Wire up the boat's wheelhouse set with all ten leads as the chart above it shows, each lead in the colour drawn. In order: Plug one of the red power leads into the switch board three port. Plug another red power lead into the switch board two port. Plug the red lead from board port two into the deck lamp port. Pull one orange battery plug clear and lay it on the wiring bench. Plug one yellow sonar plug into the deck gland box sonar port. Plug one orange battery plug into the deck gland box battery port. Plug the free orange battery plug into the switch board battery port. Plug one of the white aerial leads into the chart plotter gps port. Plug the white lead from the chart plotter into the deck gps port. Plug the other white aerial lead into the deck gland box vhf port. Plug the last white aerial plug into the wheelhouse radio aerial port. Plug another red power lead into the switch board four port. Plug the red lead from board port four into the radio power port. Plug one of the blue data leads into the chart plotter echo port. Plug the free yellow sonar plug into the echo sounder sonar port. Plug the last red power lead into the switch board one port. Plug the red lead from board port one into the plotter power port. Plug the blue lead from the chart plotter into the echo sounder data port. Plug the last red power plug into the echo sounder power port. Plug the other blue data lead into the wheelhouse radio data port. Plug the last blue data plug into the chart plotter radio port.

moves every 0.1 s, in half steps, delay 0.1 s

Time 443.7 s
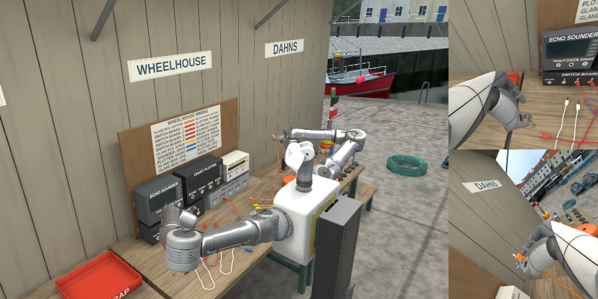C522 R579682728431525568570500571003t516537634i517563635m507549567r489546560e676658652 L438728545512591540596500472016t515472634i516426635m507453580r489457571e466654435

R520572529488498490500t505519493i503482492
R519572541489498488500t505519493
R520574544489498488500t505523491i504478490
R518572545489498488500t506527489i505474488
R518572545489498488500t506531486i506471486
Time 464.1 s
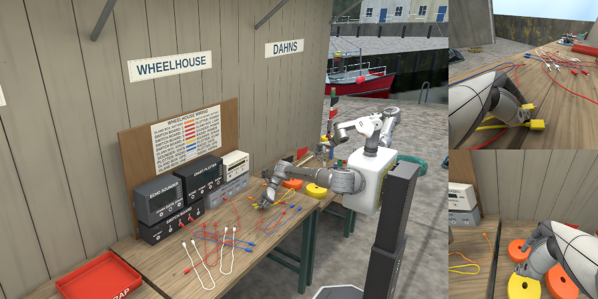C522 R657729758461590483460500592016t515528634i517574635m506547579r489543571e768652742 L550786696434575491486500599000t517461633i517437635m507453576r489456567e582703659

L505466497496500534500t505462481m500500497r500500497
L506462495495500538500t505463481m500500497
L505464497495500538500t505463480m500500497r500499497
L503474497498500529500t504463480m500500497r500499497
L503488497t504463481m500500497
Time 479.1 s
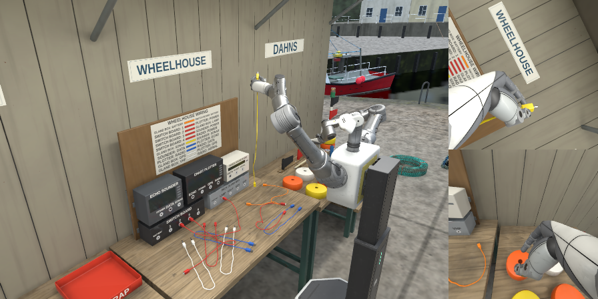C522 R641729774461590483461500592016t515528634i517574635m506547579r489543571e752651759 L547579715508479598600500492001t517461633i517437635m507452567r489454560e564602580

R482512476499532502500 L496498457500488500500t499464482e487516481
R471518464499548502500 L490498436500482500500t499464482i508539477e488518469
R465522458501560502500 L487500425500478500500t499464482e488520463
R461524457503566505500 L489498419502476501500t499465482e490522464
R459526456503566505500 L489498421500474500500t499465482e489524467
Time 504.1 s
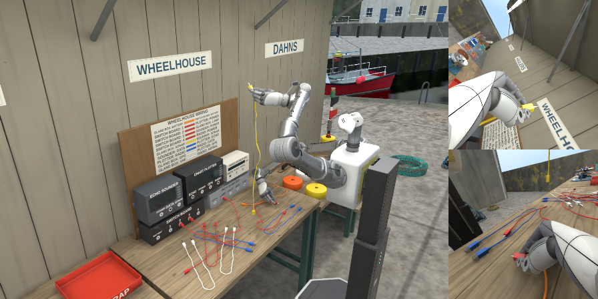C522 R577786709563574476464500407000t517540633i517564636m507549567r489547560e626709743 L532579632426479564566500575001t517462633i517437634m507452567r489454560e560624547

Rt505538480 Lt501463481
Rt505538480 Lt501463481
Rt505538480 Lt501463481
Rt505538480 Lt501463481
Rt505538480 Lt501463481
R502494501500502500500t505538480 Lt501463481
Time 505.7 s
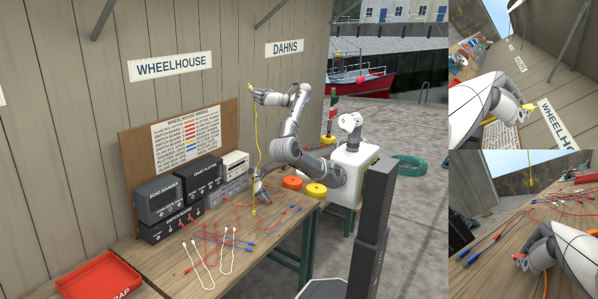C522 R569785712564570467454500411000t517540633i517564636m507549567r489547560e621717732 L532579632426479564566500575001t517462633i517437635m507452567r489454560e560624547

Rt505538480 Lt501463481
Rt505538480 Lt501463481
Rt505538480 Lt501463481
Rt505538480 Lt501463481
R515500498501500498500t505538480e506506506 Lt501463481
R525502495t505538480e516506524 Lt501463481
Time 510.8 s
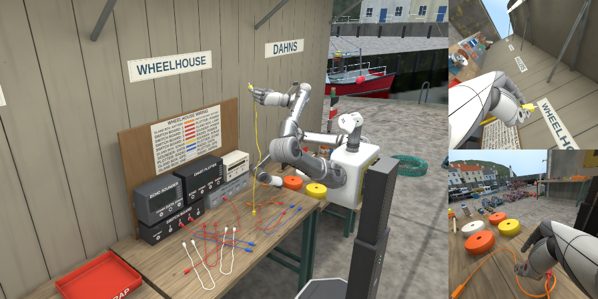C522 R581764725502577564600500497016t515528634i516574635m507547580r489543571e608672719 L532579632426479564566500575001t517462633i517437634m507452567r489454560e560624547

R466506475500438500500 Lt500463481
R466506475500438500500e492486470 Lt500463481
R465506477499438502500e496486480 Lt500463481
R465506477499438502500e496494486 Lt500463481
R464508474500438500500e499498496 Lt500463481
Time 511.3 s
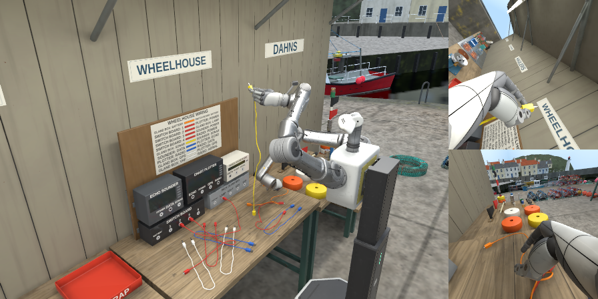C522 R569766718467577555585500552016t515528634i516574635m507547580r489543571e606668712 L532579632426479564566500575001t517462633i517437634m507452567r489454560e560623547

R459514471500438500500e497504491 Lt500463481
R454524465500438500500e497512495 Lt500463481
R452530458500438500500e498526501 Lt500463481
R451534456499440502500e499538510 Lt500463481
R457532462499450502500e503538518 Lt500463481
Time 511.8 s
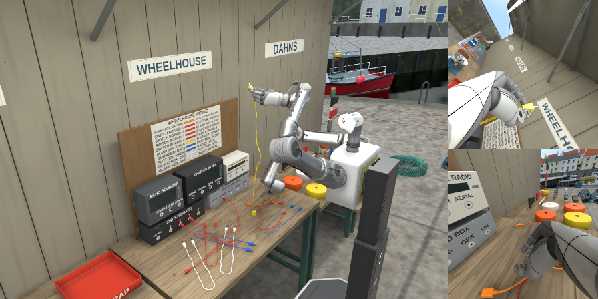C522 R556772707443577528544499590016t515528634i516574635m507547580r489543571e605672712 L532579632426479564566500575001t517462633i517437634m507452567r489454560e560623547

R471522472499464502500e503534518 Lt500463481
R487510488499480502500e503516511 Lt500463481
Re502506507 Lt500463481
Lt500463481
Lt500463481
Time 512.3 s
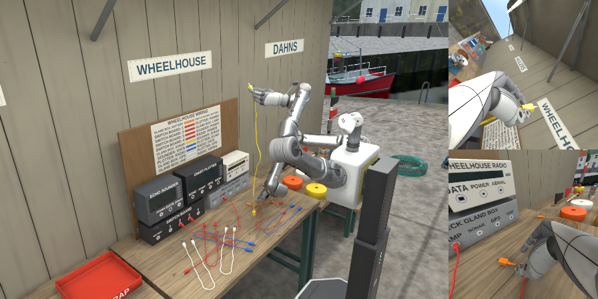C522 R550776702438577515522500597016t515528634i516574635m507547580r489543571e606676714 L532579632426479564566500575001t517462633i517437634m507452567r489454560e560624547

Lt500463481
Lt500463481
R501498502 Lt500463481
Lt500463481
Lt500463481
Lt500463481
Lt500463481
R502500501 Lt500463481
R491506503500502500500 Lt500463481
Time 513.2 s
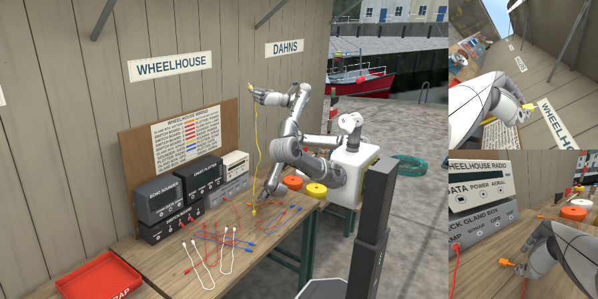C522 R549776702437577515523500597016t515528634i516574635m507547580r489543571e606676714 L532579632426479564566500575001t517462633i517437634m507452567r489454560e560624547

R472514508500504500500e499532504 Lt500463481
R454522513500504500500e503556509 Lt499463481
R447528515500504500500e508572515 Lt499463481
R456532514499504502500e509574511 Lt499463481
R472532510t500501500e510568507 Lt499463481
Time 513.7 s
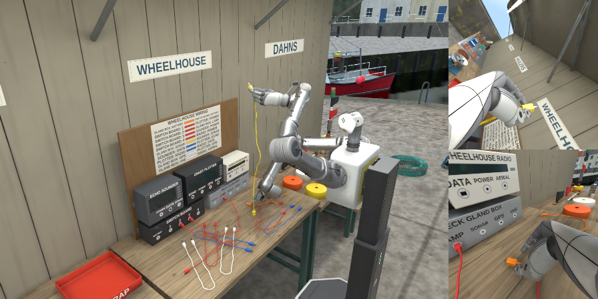C522 R539782705439577517526499596016t515528634i516574635m507547580r489543571e607690716 L532579632426479564566500575001t517462633i517437634m507452567r489454560e560623547

R489528503499500502500t501504500i500496500e509554505 Lt499463481
R498520501t501508500i500493500e506540502 Lt499463481
R502512501t501505500i501491500e504524501 Lt499463481
Rt501504500i501495500 Lt499463481
Rt501504500i501496500 Lt499463481
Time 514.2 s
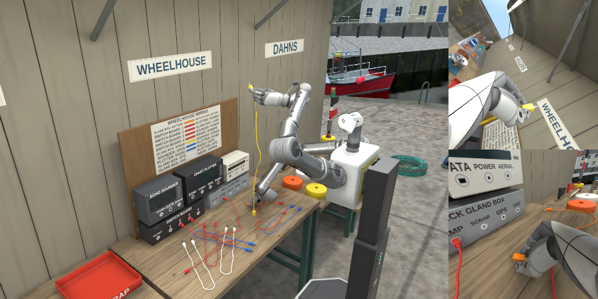C522 R536787706438577517527500596007t516534634i517566635m507547580r489543571e608698718 L532579632426479564566500575001t517462633i517437634m507452567r489454560e560623547

Ri500498500 Lt499463481
Rt501508498i501492498m500500499 Lt499463481
Rt502522492i503478491m500500497r500501497 Lt499463481
R502494501t504533485i506468484m500500496r500500497 Lt499463481
R502486501500502500500t504533485i507468484r500500497e503502505 Lt499463481
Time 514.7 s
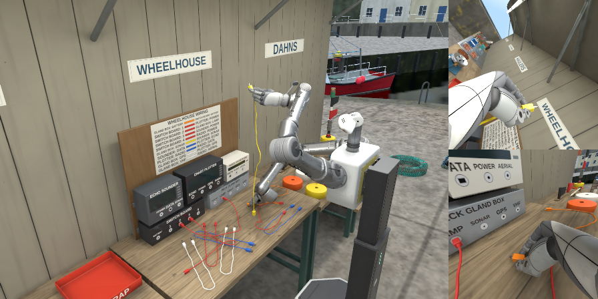C522 R536788706438577517527500596002t516537634i517563635m507547578r489544570e608697718 L532579632426479564566500575001t517462633i517437634m507452567r489454560e560623547

R508476515500510500500t503529488i506471486m500500497r500500497e506500514 Lt499463481
R515472534501522502500t501520492i504478491m500500497r500500497 Lt499463481
R518470556501534502500t501516494i503483493m500500497r500500497 Lt499463481
R521470569501544502500t501517494m500500497r500501497 Lt499463481
R525472577503550503500t501517494m500500497r500501497 Lt499463481
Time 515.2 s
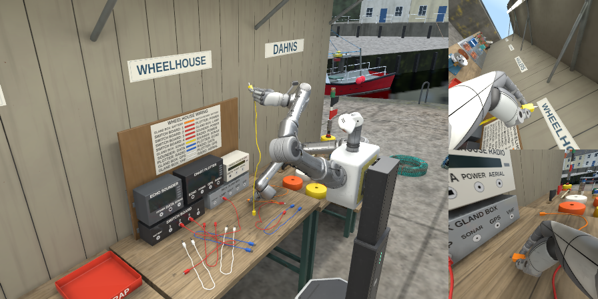C522 R539781715442576529544500590002t516537634i517562635m507547573r489543565e610696722 L532579632426479564566500575001t517462633i517437634m507452567r489454560e560623547

R529476576503552503500t501517494i503482493m500500497r500501497 Lt499463481
R538484572503552503500t501519493m500500497 Lt499463481
R550492568503552503500t501517494i503483493m500501497r500501498 Lt499463481
R557496566503552503500t501517494 Lt499463481i507537478
R557496566504552501500t501521492i504479491r500502499 Lt499463481
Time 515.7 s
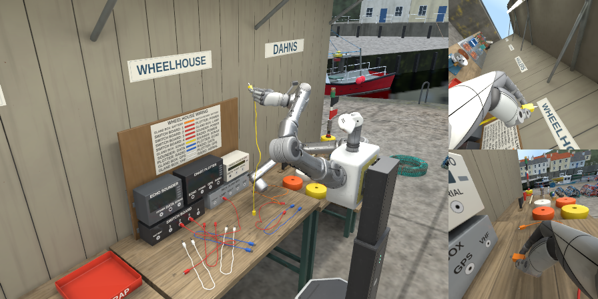C522 R549777735459574554580500560002t516537634i517562635m507548569r489545561e612699726 L532579632426479564566500575001t517462633i517437635m507452567r489454560e560623547

R562498559504552501500t501522492m500501499 Lt499463481
R566498550504552501500t501517494i503483493 Lt499463481
R573500541504554501500t501518493i502481492e509506513 Lt499463481
R579500535504554501500t502523491i503477490e504498514 Lt499463481
R579498528504554499500t502527489i504473488e506494514 Lt499463481
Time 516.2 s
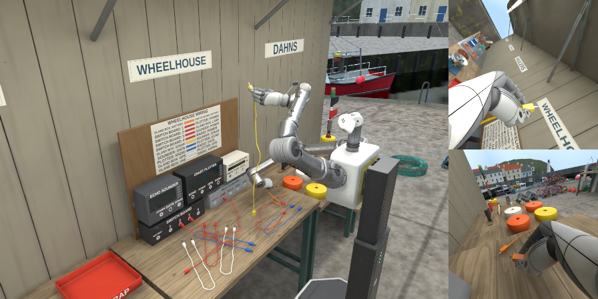C522 R567777750489571569599500516003t516537634i517562635m507549568r489547560e616701732 L532579632426479564566500575001t517462633i518437635m507452567r489454560e560624547

R582500527504556499500t503531487i506470485e509496517 Lt499463481
R583502515502556499500t504534484i507467482e511492520 Lt499463481
R585502503502556499500t504538481i506464479e517496528 Lt499463481
R586502493502556499500t504538481i507464479e521498534 Lt499463481
R585502490502554499500t504538481e528496540 Lt499463481
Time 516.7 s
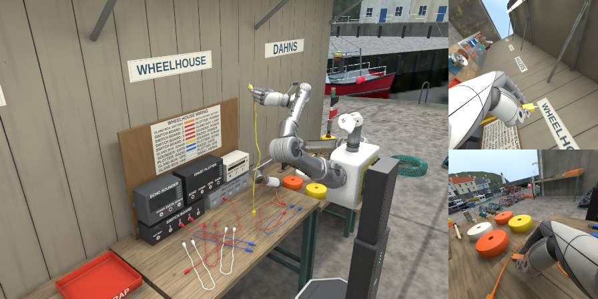C522 R590778753525569569594500466002t516537634i518562635m507549568r489547560e620699740 L532579632426479564566500575001t517462633i518437635m507452567r489454560e560624547

R576502490502548499500t504537481e526496537 Lt499463481
R563504492501540498500t504537481e525502533 Lt499463481
R539500495501526498500t504537481e517504520 Lt500463481
R518500497t504537481e506506506 Lt500463481
Rt503532485i506468482r500500499e499504498 Lt500463481
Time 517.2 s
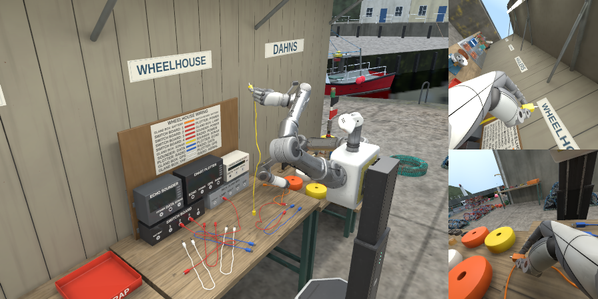C522 R606778751547567558577500437002t516538633i518562635m507549568r489547560e626698747 L532579632426479564566500575001t517462633i518437635m507452567r489454560e560624547

Rt502524490i505475488m500500499 Lt500463481
R504498501t501516494i503483493r500501499 Lt500463481
Rt501517494i503483493 Lt500463481
Rt501517494 Lt500463481
Rt501517494m500500501r500499501 Lt500463481
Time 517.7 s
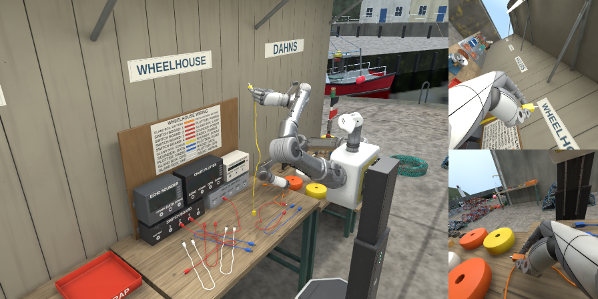C522 R606779751547567558577500437003t516536634i518562635m507549567r489548559e626697747 L532579632426479564566500575001t517462633i518437635m507452567r489454560e560624547

R510500495500504500500t501518494 Lt500463481
R522502484500512500500t501518494 Lt500463481
R535502473500522500500t501518494 Lt500463481
R547504464500528500500t501518494 Lt500463481
R552504460500530500500t501520493i503482492 Lt500463481
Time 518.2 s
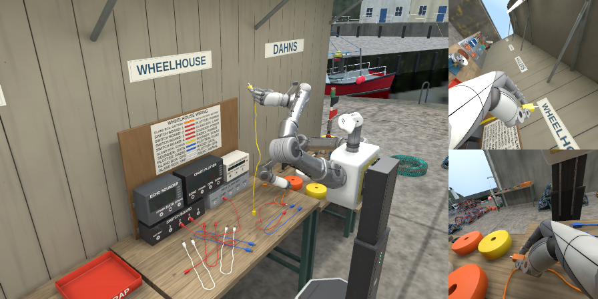C522 R610779747552567554572500430003t516536634i517562635m507549568r489547560e628698750 L532579632426479564566500575001t517462633i518437635m507452567r489454560e560624547

R553506458498532499500t501524491i504478490 Lt500463481
R551506457498534501500t502528489i505474488 Lt500463481
R549504456499534502500t503532486i506471485 Lt500463481
R546504453500534500500t503535484i504467482 Lt500463481
R541504448498536499500t504538481i507464479 Lt500463481
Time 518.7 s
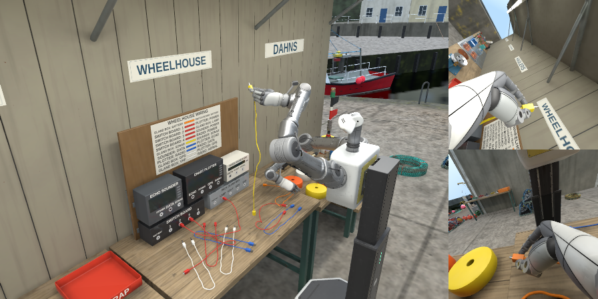C522 R624781734565567535547500412002t516537634i517561635m507549568r489546560e641700761 L532579632426479564566500575001t517462633i518437635m507452567r489454560e560624547

R536504444498538499500t504538481 Lt500463481
R536504444500538500500t504538481 Lt500463481
R532504449500534500500t504537481 Lt500463481
R528502456498528499500t504537481 Lt500463481
R520500470498520501500t504537482 Lt500463481
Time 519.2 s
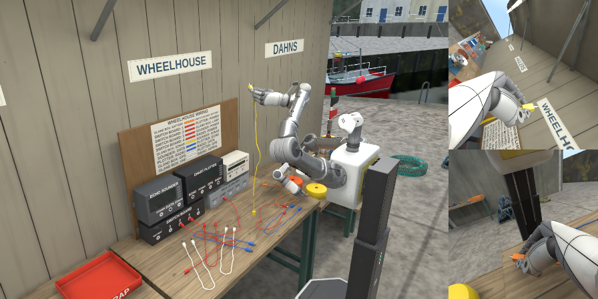C522 R633782720573567514518501402002t516537633i517562635m507549568r489546560e652704767 L532579632426479564566500575001t517462633i518437635m507452567r489454560e560624547

R510500486t503534484i507466481 Lt500463481
R503500497500504500500t503531486i506470484 Lt500463481
Rt501523491i504477489m499500499r500501499 Lt500463481
Rt500516494i503483493 Lt500463481
Rt500516494 L504498499t500463481
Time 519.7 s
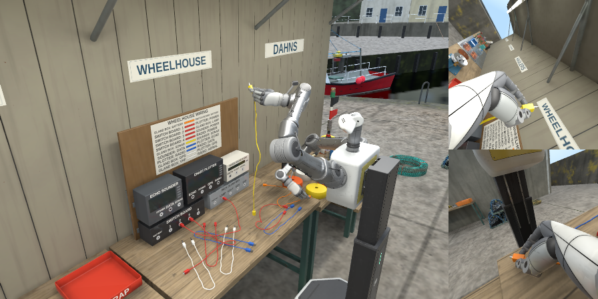C522 R634782717574567508511500401002t516537633i519562635m507549567r489547560e654704768 L532579632426479564566500575001t517462633i518437635m507452567r489454560e560624547

R504498499t500517494 L502498494t500463481
Rt501518494m500500501 L497498489t500463481
Rt501518494r500499501 L491498483t500463481
Rt501518494 L487498479t500463481
Rt501518494 L487498479t500463481
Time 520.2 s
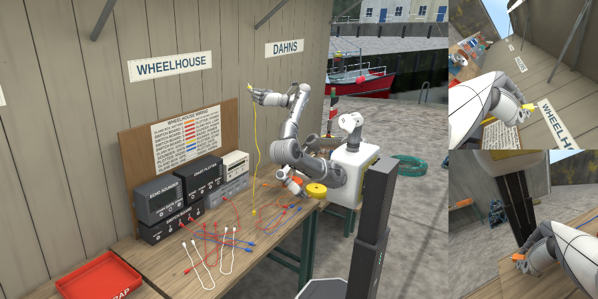C522 R635782717574567508511500401003t516536634i518562635m507549567r489547560e654704768 L530579629426479564566500575001t517462633i518437635m507452567r489454560e560627544

Rt501518494 L487498479t500463481
Rt501518494 L489496480t501463481
Rt501518494 L489496480t501463481
Rt501518494 L489498482t501463481
Rt501518494 L489498482t501463481
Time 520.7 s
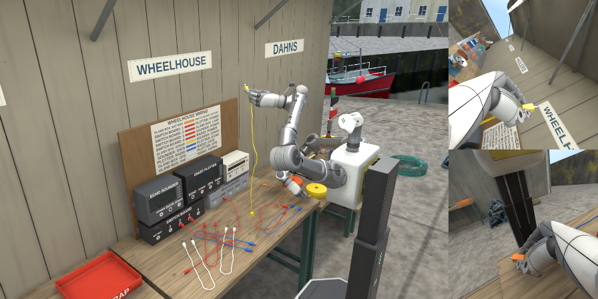C522 R634782717574567508511500401003t516536634i518561635m507549568r489546560e654704768 L526579624426479564566500575001t517462633i518437635m507452567r489454560e560632540

Rt501518494 L487498479t501463481
Rt501518494 L489498480t501463481
Rt501518494 L489498480t501463481
Rt501518494 L489498482t501463481
Rt501518494 L492498485t501463481
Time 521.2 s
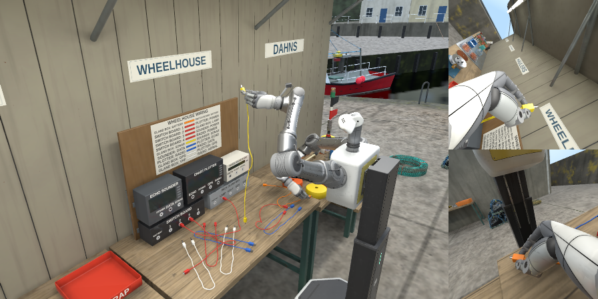C522 R634782716574567508511500401003t516536634i518561635m507549568r489546560e654704768 L521579619426479564566500575001t517461633i518437635m507452567r489454560e560637537

Rt501518494 L495504488t501463481
Rt501518494 L500530494t501463481
Rt501518494 L503560497t501463481
Rt501518494 L504588499t501463481
Rt501518494 L506606502498500499500t501463481
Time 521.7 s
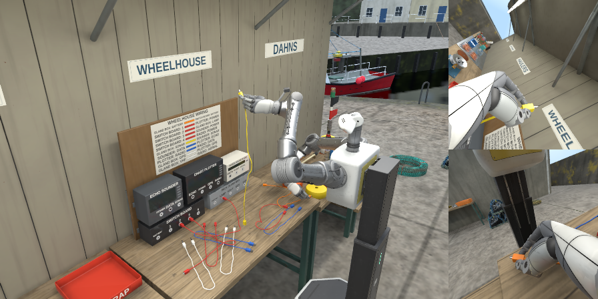C522 R635782717574567508511500401003t516536634i518561635m507549568r489546560e654704768 L520588616426479564566500575001t517461633i518437635m507452567r489454560e561644532

Rt501518494 L509610511495500496500t501463481
Rt501518494 L517608526492500491500t501463481
Rt501518494 L528602552486500483500t501463481
Rt501518494 L537596576482502478500t501463481
Rt501518494 L542594588479500475500t501463481e465414579
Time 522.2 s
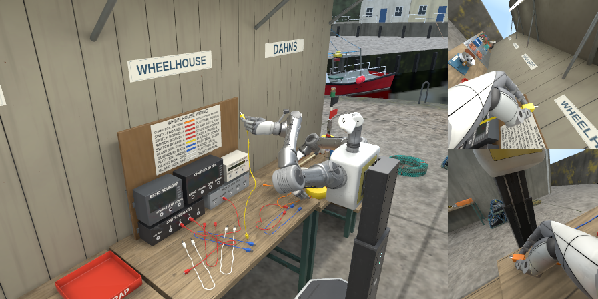C522 R634782716574567508511500401003t516536634i518561635m507549568r489546560e654704768 L522615622425486565566500575001t517461633i518437635m507452567r489454560e560647531

Rt501518494 L542594588479500475500t501463481e468408599
Rt501518494 L539594585478500476500t501463481e468414611
Rt501518494 L533600583478500476500t501463481e468424624
Rt501518494 L529602582478500476500t501463481e482422635
Rt501518494 L528604580480500477500t501463481e501418640
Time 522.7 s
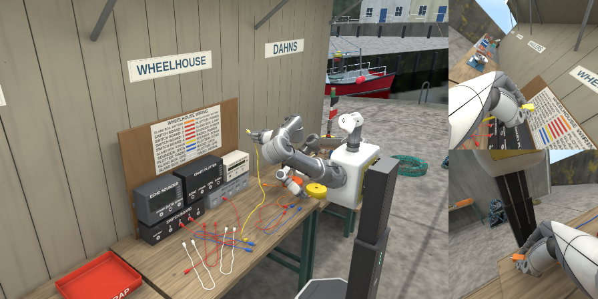C522 R635782717574567508511500401003t516536634i518561635m507549568r489546560e654704768 L532645647426517565566500575001t517461633i518437635m507452567r489454560e551621565

Rt501518494 L527608575482502478500t501463481e514422645
Rt501518494 L523610570483502480500t501463481e525434650
Rt501518494 L517614566483500480500t501463481e532450656
Rt501518494 L516614565483500480500t501463481e516484651
Rt501518494 L511614568483500480500t501463481e490522641
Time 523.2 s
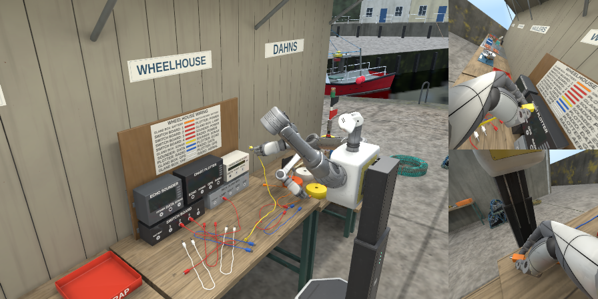C522 R635782717574567508511500401003t516536634i518561635m507549568r489546560e654704768 L537676666431539560566501575001t517461633i518437635m507452567r489454560e557606605

Rt501518494 L507616567483500480500t501463481e476550626
Rt501518494 L502616568485502481500t501463481e474564613
R501498498t501518494 L500614567485502481500t501463482e474570599
Rt501518494 L497614566485502481500t501463482e475576589
Rt501518494 L493614565485502481500t501463481e476582578
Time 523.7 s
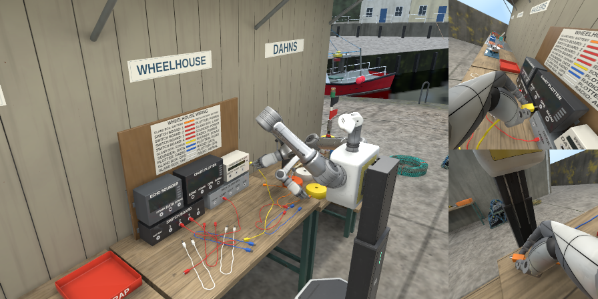C522 R634782717574567508511500401003t516536634i518561635m507549568r489546560e654704768 L538708684438558553566501575001t517462633i518437635m507452567r489454560e552622636

Rt501518494 L486614565485502481500t502463481e470592564
Rt501518494 L480614565485502481500t502463481e469600553
Rt501518494 L472616563488502484500t502463482i507537479e477600549
Rt501518494 L467616561491502487500t502463482
Rt501518494 L464614556494502492500t502463481
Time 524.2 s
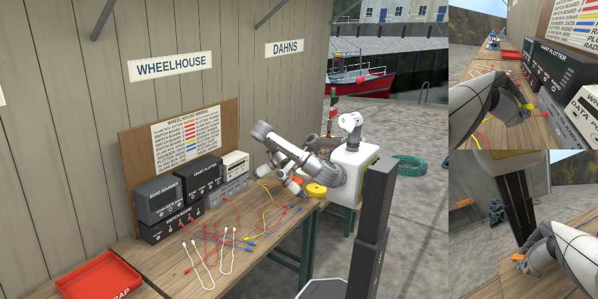C522 R635782717574567508511500401003t516536634i518561635m507549568r489546560e654704768 L533740702449573544566500575001t517462633i518437635m507452567r489454560e546647652

Rt502518494 L461614553495502494500t501463481
Rt502518494 L457614552t502463481
Rt502518494 L454608547t502463481
Rt502518494 L452586542t502463481
Rt502518494 L455562537t502463481
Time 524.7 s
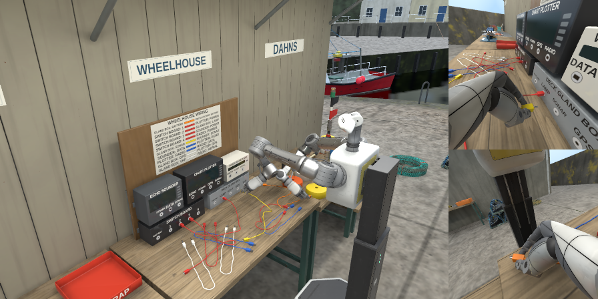C522 R635782717574567508511500401003t516536634i518561635m507549568r489546560e654704768 L523771716451577542566501575001t517462633i517437635m507452567r489454560e547673662

Rt502518494 L462540528t502463481
Rt502518494 L471524520t501463481
Rt502518494 L482508511t501463481
Rt502518494 L493500502t501463481
Rt502518494 Lt501463481
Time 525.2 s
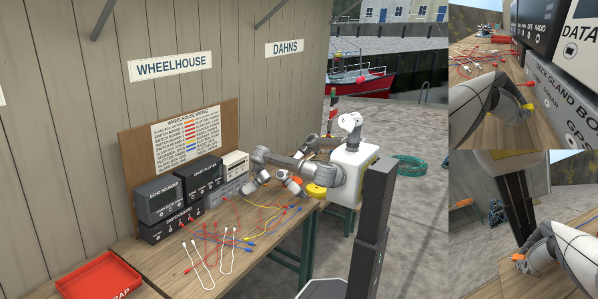C522 R635782717574567508511500401003t516536634i518561635m507549568r489546560e654704768 L515780722452577542566500575001t517462633i517437635m507452567r489454560e548681663

Rt502518494 Lt501463481
Rt502518494 Lt501463481
Rt502518494 Lt501463481
Rt502518494 L499498496t501463481
Rt502518494 L497498495t501463481
Rt502518494 Lt501463481
Rt502518494 Lt501463481
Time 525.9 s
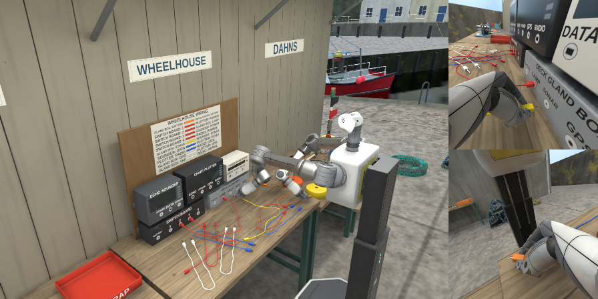C522 R635782717574567508511500401003t516536634i518561635m507549568r489546560e654704768 L515780722452576543566500575001t517462633i517437635m507452567r489454560e548681663

Rt502518494 Lt501463481
Rt502518494 Lt501463481i508537478
Rt502518494 L498498501500498500500t501463481
Rt502518494 L492498506500496500500t501463481
Rt502518494 L486498510499494498500t501463481
Rt502518494 L483496514499494498500t501463481
Rt502518494 L483496514500496500500t501463481
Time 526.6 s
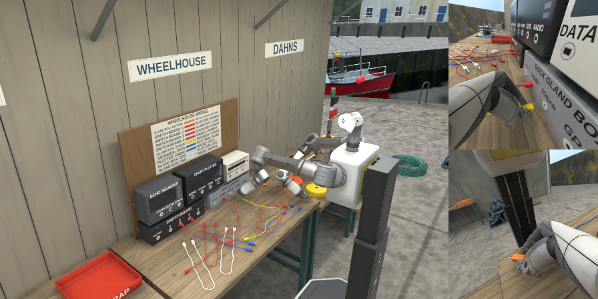C522 R635782717574567508511500401003t516536634i518561635m507549568r489546560e654704768 L512780724451577540564500577001t517462633i517437634m507452567r489454560e549683664

Rt502518494 L488498511t501463481
Rt502518494 L491498508t501463481
Rt502518494 L494498505t501463481
Rt502518494 L492498506t501463481
Rt502518494 Lt501463481
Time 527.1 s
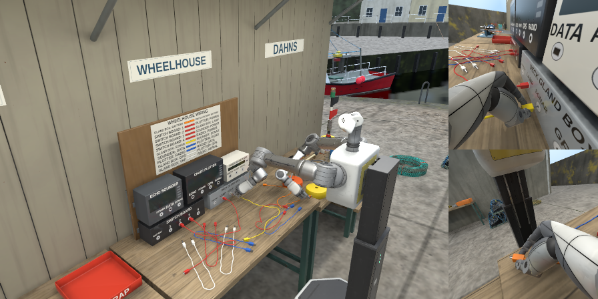C522 R635782717574567508511500401003t516536634i518561635m507549568r489546560e654704768 L510780726450577539563500578001t517461633i517437634m507452567r489454560e550685665

Rt502518494 Lt501463482
Rt502518494 Lt501463482
Rt502518494 Lt501463481
Rt502518494 Lt501463481
Rt502518494 L493500502t501463481
Rt502518494 L499498498t501463481
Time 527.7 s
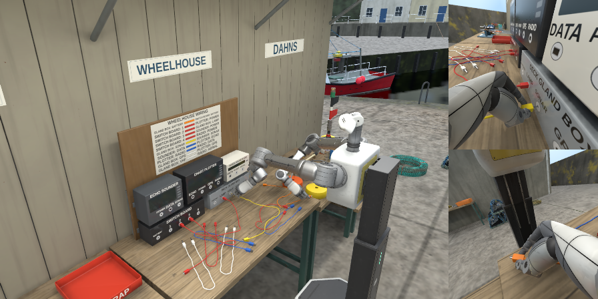C522 R635782717574567508511500401003t516536634i518561635m507549568r489546560e654704768 L510780726451577539563500578001t517461633i517437634m507452567r489454560e550685665

Rt502518494 L504498493t501463481
Rt502518494 L507498492500498500500t501463481
Rt502518494 L509498490497498497500t501463481
Rt502518494 L508496494494494492500t501463481
Rt502518494 L503496497491492489500t500463481
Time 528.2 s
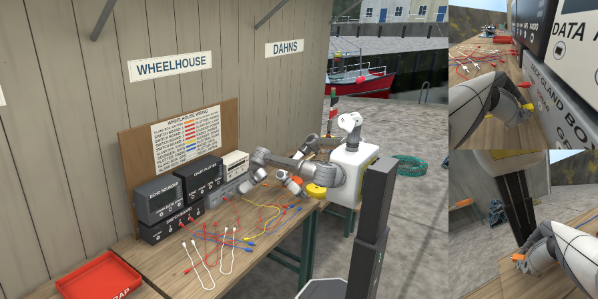C522 R635782717574567508511500401003t516536634i518561635m507549568r489546560e654704768 L511780725452579537561501579001t517462633i517437634m507452567r489454560e549684665

Rt502518494 L498498501t500463481
Rt502518494 L495498503497498497500t500463481
Rt502518494 L493498504t500463481
Rt502518494 L492496506t500463481
Rt502518494 L492496506t500463481
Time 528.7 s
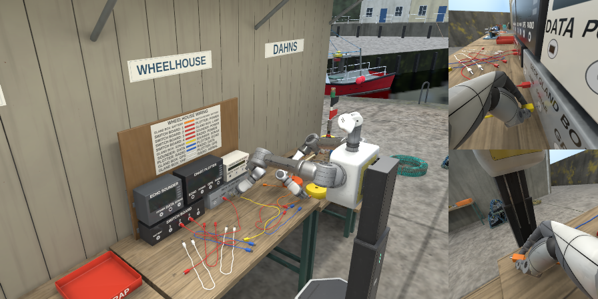C522 R635782717574567508511500401003t516536634i518561635m507549568r489546560e654704768 L510780726454582533559501581001t517461633i517437634m507452567r489454560e550686665

Rt502518494 L493496504t500463481
Rt502518494 Lt500463481
Rt502518494 Lt500463481
Rt502518494 Lt500463481
Rt502518494 Lt500463481
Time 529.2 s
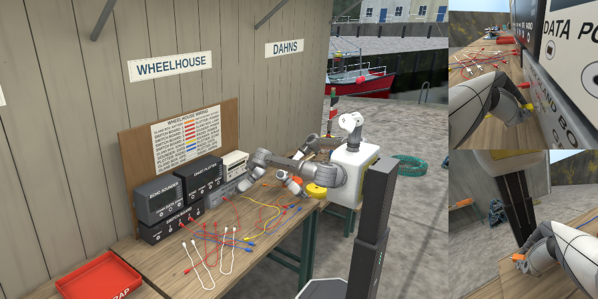C522 R635782717574567508511500401003t516536634i518561635m507549568r489546560e654704768 L510780726454583532559501581001t517461633i517437634m507452567r489454560e550686665

Lt500463481
L501498496t500463481
L507498492t500463481
L510500488501500502500t500463481
L510498486503502503500t500463481
L509498490508508509500t500463481
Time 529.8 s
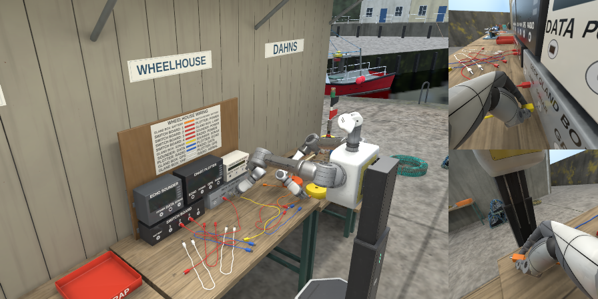C522 R634782717574567508511500401003t516536634i518561635m507549568r489546560e654704768 L511780725453582533559501581001t517462633i517437634m507452567r489454560e550685665

L506498494512512514500t500463481
L504502495514512515500t500463481
L501502496512510514500t500463481
L500500500t500463481
L498498501503502503500t500463481
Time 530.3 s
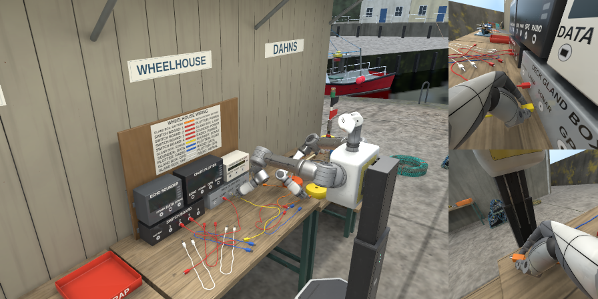C522 R635782717574567508511500401003t516536634i518561635m507549568r489546560e654704768 L511780725448573545566500575001t517462633i517437634m507452567r489454560e549683664

L493496504t500463481
L490498505t500463481
L492498506t500463481
L495498503t500463481
Lt500463481
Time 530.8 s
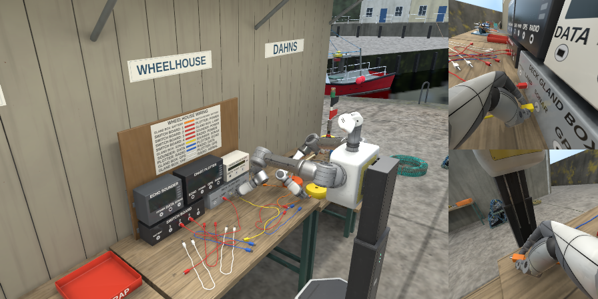C522 R635782717574567508511500401003t516536634i518561635m507549568r489546560e654704768 L510780726448572546567500575001t517462633i517437634m507452567r489454560e549684665

L498498501t500463481
Lt500463481
Lt500463481
Lt500463481
Lt500463481
L496498501t500463481
L493500504t499463481
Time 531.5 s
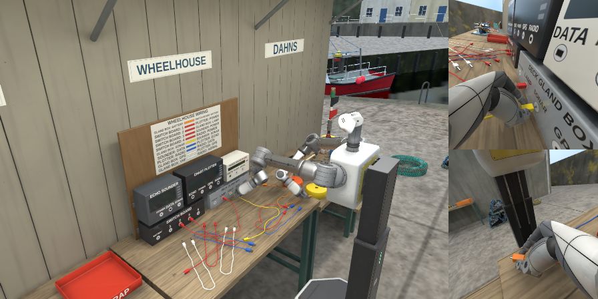C522 R635782717574567508511500401003t516536634i518561635m507549568r489546560e654704768 L510780726448572546566500575001t517461633i517437634m507452567r489454560e549684665

L489500507t499463481
L486500510t499463481
L484500510t499463481
L484500510t499463481
L484500510t505462481i508536480
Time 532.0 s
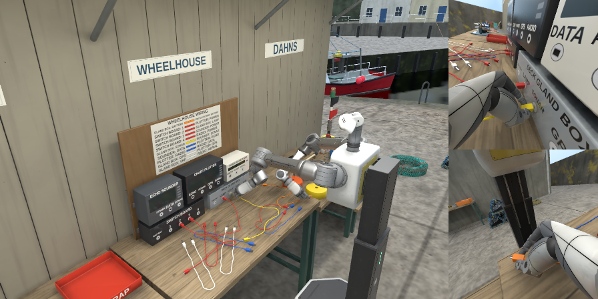C522 R635782716574567508511500401003t516536634i518561635m507549568r489546560e654704768 L509780727448572546566500575001t517462633i517437634m507452567r489454560e550685665

L484500510t505462481
L484500510t505462481
Lt505462481
Lt505462481
Lt505462481
